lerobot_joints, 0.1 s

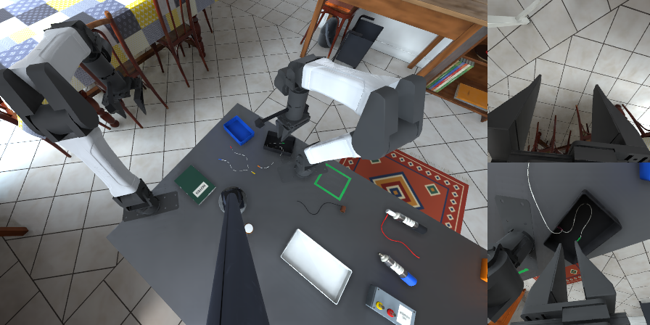R joints 12 -19 131 79 91 85, 184 -233 79, -17 -6 -98, 94 30 -18, 18. L joints 0 27 73 82 87 -3, 399 297 116, -3 -5 -100, 5 100 -5, 75. Camera -104 -14 621, 38 -9 -92, -24 -97 0
{"right_j1.pos": 12.3, "right_j2.pos": -19.4, "right_j3.pos": 130.8, "right_j4.pos": 78.6, "right_j5.pos": 91.4, "right_j6.pos": 84.8, "right_grip.pos": 24, "left_j1.pos": -0.4, "left_j2.pos": 26.8, "left_j3.pos": 72.7, "left_j4.pos": 82.2, "left_j5.pos": 87.4, "left_j6.pos": -3.3, "left_grip.pos": 100}

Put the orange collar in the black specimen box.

{"right_j1.pos": 22.4, "right_j2.pos": -20.6, "right_j3.pos": 130.8, "right_j4.pos": 78.7, "right_j5.pos": 91.2, "right_j6.pos": 77.5, "right_grip.pos": 24, "left_j1.pos": -0.4, "left_j2.pos": 26.8, "left_j3.pos": 72.7, "left_j4.pos": 82.2, "left_j5.pos": 87.4, "left_j6.pos": -3.3, "left_grip.pos": 100}
